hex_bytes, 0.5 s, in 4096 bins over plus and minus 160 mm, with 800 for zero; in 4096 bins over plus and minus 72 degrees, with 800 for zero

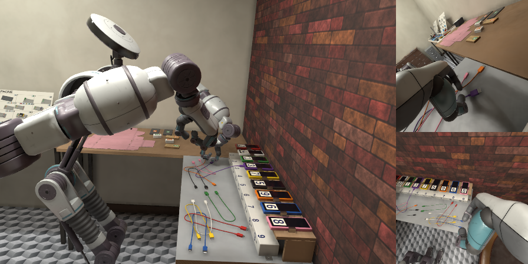R -5 290 878, -35 80 49, 90 42 -5, 9, tips 24 37 133, 26 79 135, 8 54 93. L 113 683 1721, -3 100 1, 94 3 -34, 3, tips 24 -41 133, 27 -75 135, 8 -54 93. Base. Camera 707, 2 28 96, 100 -6 0

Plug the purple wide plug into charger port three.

800800800800800800EBA8008008008008008008008008008808209177F38047F2F8B800800800800800800800800800800800800
